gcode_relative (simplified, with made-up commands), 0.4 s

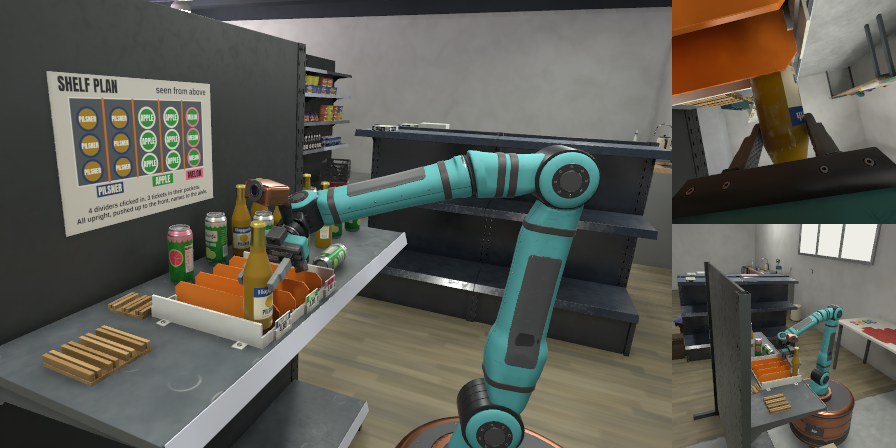R 519 310 121, 0 91 -40, -100 0 0, 55. Base. Camera 98 1011 460, 34 -90 -26, -93 -36 4

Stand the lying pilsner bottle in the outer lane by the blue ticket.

G91 G1 X-0.2 Y0.2 Z-18.0 A0.0 B0.0 C0.0 S45.6
